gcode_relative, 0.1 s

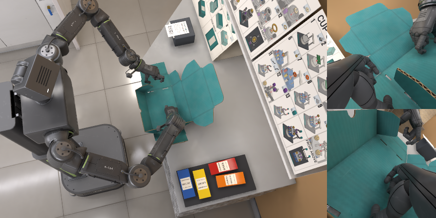R 524 -52 1, 1 -5 -100, 3 100 -4, 30, tips 13 9 91, 13 68 90, 5 37 62, -8 33 56, -18 33 50. L 499 135 38, 14 -36 -92, -93 26 -25, 32, tips 13 -9 91, 13 -70 92, 5 -37 63, -8 -34 56, -18 -33 50. Base. Camera 395 -561 1534, 7 34 -94, 97 -23 -1

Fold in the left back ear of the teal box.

T1 G91 G1 X-0.2 Y0.4 Z0.2 A0.0 B0.0 C0.0 S40.4
T1 M100 (thumb) -0.1 -1.2 -0.1
T2 G91 G1 X7.8 Y13.8 Z-4.8 A1.4 B2.8 C2.3 S31.6
